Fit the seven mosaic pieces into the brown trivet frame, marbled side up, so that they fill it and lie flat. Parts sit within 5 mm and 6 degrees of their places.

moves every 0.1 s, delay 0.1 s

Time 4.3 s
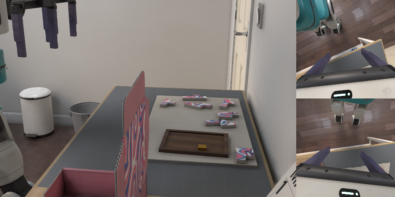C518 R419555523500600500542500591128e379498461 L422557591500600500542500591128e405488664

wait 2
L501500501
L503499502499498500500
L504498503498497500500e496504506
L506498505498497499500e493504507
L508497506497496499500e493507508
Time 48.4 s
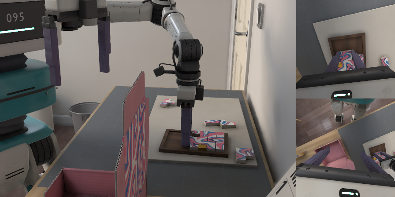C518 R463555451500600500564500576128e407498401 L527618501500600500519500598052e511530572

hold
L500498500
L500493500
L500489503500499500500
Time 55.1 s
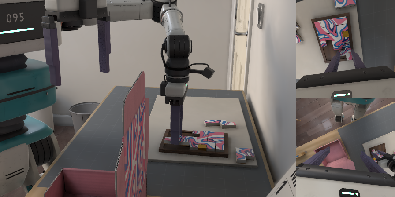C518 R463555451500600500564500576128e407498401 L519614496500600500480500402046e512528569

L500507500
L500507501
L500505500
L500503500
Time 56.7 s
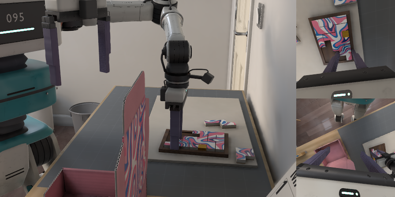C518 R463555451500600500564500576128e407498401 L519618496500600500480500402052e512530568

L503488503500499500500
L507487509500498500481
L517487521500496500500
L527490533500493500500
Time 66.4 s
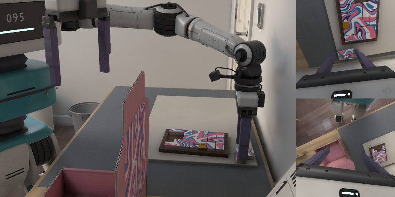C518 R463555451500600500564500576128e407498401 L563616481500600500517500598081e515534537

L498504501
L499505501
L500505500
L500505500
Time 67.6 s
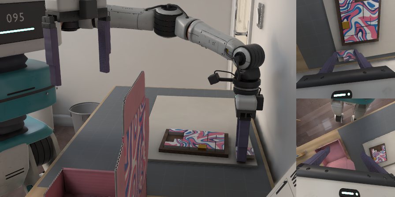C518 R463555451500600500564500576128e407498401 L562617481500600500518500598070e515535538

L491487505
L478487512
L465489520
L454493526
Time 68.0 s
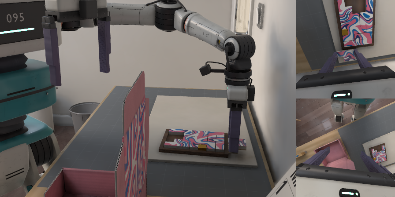C518 R463555451500600500564500576128e407498401 L555612485501600500518500598070e516531545

L447497529e493492548
L445501530e491495545
L446503530501501502500e490499538
L451505527e489501534
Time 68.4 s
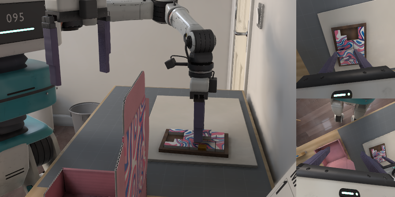C518 R463555451500600500564500576128e407498401 L535611496501600499518501598070e513528567

L458506523e490502527
L472504515
L486502508
L495502503
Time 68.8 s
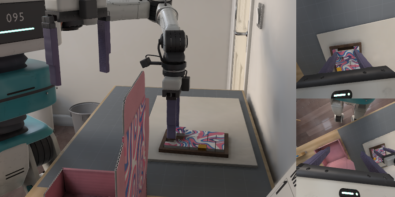C518 R463555451500600500564500576128e407498401 L517612506500600500519500598070e509529579

L498501501500500500500
hold
hold
hold
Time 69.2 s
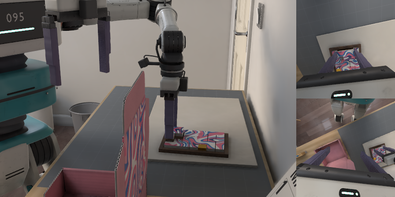C518 R463555451500600500564500576128e407498401 L516613507500600500519500598070e508529580

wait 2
L500501499500501500500
hold
L500502500
L500503500
L500504500
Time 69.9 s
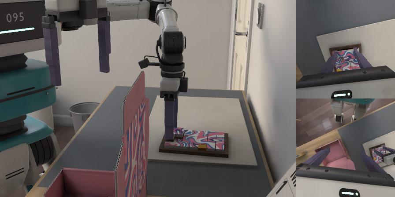C518 R463555451500600500564500576128e407498401 L516613506500600500520500598070e509529579

L500505500
L500504500
L500503500
L500502500
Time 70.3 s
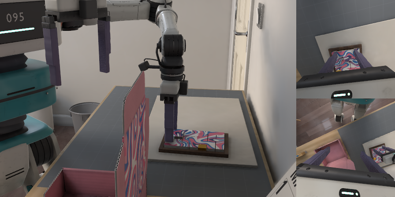C518 R463555451500600500564500576128e407498401 L516615506500600500520500598070e509530579

L500501500
hold
hold
L500500500500500500510
L500500500500500500506
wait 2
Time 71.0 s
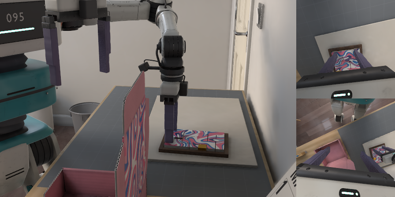C518 R463555451500600500564500576128e407498401 L516616506500600500520500598070e509530579

hold
hold
L500499500
L500495500
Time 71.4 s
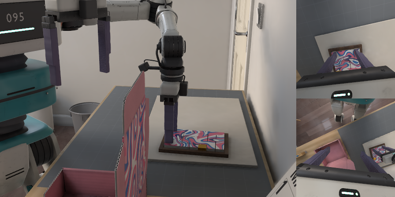C518 R463555451500600500564500576128e407498401 L516616506500600500520500598076e509530579

L500486500500500500524
L500473500
L500465500
L500464500
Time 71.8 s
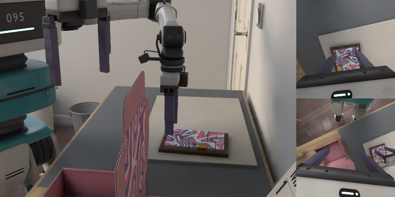C518 R463555451500600500564500576128e407498401 L516607506500600500520500598076e508528580

L500471500
L500482500
L500492500
L500498500
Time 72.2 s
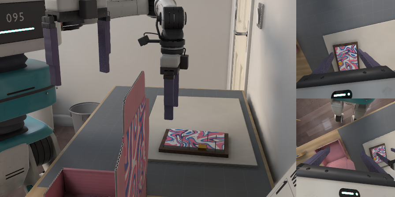C518 R463555451500600500564500576128e407498401 L516597506500600500520500598100e508525581

hold
hold
L500500500
hold
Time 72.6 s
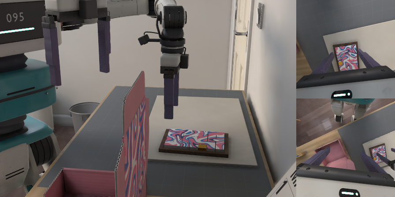C518 R463555451500600500564500576128e407498401 L516596506500600500520500598100e508525581

hold
hold
hold
hold
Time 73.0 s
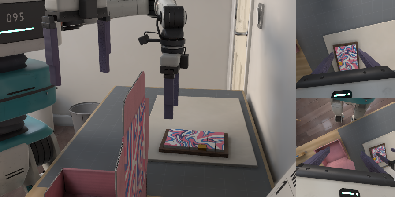C518 R463555451500600500564500576128e407498401 L516596506500600500520500598100e508525581

done
